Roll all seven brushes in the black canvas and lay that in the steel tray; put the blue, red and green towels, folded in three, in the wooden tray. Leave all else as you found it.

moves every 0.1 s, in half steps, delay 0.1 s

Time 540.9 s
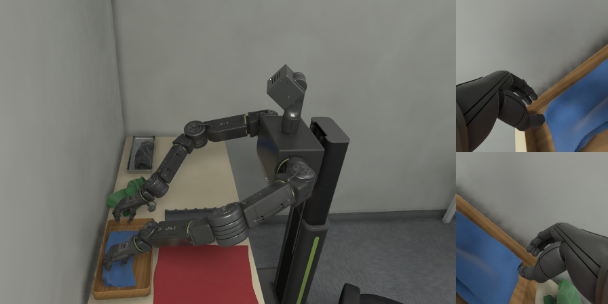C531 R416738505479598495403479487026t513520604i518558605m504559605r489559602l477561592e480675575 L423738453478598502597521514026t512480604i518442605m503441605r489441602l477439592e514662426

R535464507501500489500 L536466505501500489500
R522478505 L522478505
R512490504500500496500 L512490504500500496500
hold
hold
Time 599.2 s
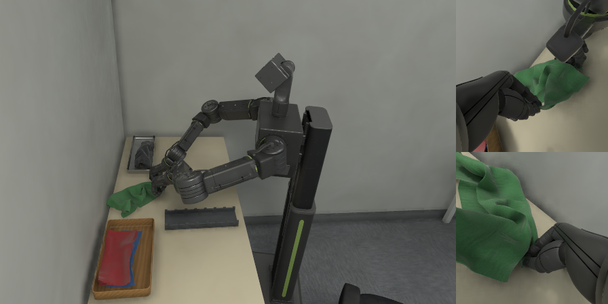C531 R431759593497600499400497507000t512533605i518544606m502544605r489538603l477540592e496683648 L441746560491599508597510476000t512463604i519459605m503464604r489462602l476460591e484676482

R505458530501500507500t505532483
R504462531502500505500
R503462533502500505500
R505466530500500504500
R505470525500500504500
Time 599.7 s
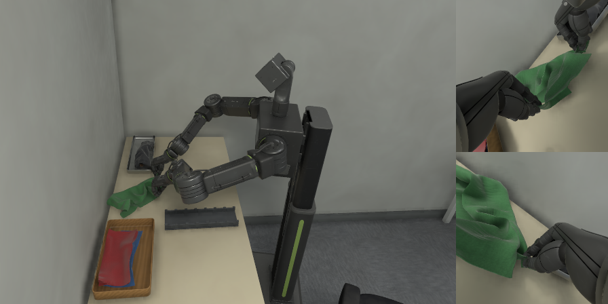C531 R431750600492600499401492507000t512533605i518544606m502544605r489538603l477540592e498677656 L441746560491599508597510476000t512463604i519459605m503464604r489462602l476460591e484676482

R502480517
hold
hold
hold
R505482503500500504500 L501484498501496503500
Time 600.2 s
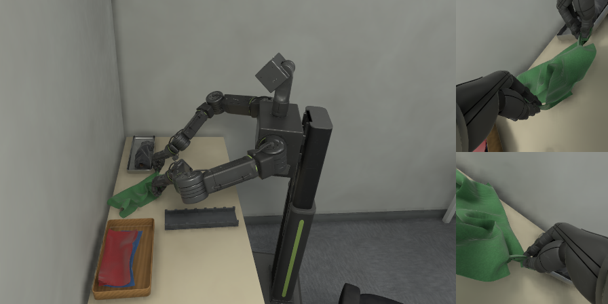C531 R431746603490599499401490507000t512533605i518544606m502544606r489538603l477540592e500675659 L441746560491599508597510476000t512463604i519459605m503464604r489462602l476460591e484676482

R508464506501500507500 L498466495502492505500
R510444507500500509500e509474521 L496446491502490510500
R510434507502500510500e509468521 L493436487501488512500
R512428507501500512500e511466522 L490430488502488513500
R513424505502500514500e513466523 L489426487502488513500
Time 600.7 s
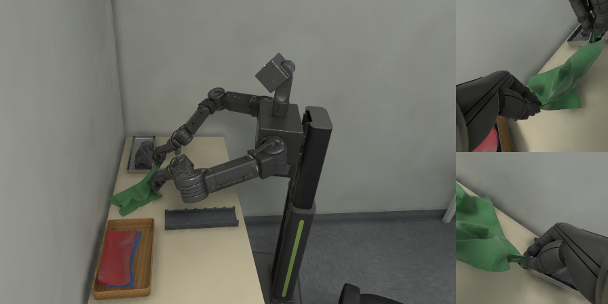C531 R432736605484599500401484507000t512534605i518544606m502544606r489538603l477540592e502672663 L440736559485599508597516483000t512463604i519459605m503464604r489462602l476460591e485674480

R514422503502500514500 L489424487502490514500
R515420501502502514500 L489420487502492514500
R516420499502502514500 L488418489502494517500e503462486
R516420499501502516500 L489420487502496517500
R515420497501502516500 L487420486502496517500
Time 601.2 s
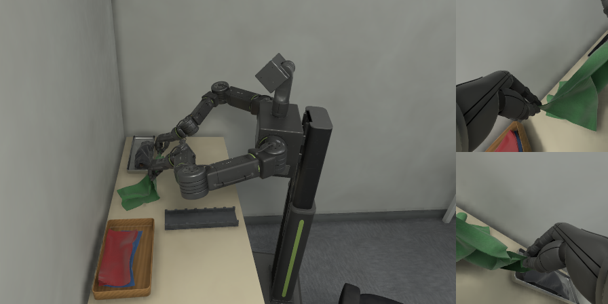C531 R435719605473596501404473507000t512534605i518544606m502544606r489538603l477540592e505665668 L436719556474596508596527489000t512463604i519459605m503464604r489462602l476460591e485667477

R514422498501502516500 L489422487502496514500
R514432498502500513500e507472508 L489432490502496514500e502484492
R512448499502500510500e506476505 L493448492e504478493
R507468499 L496470495501498507500
L499486497
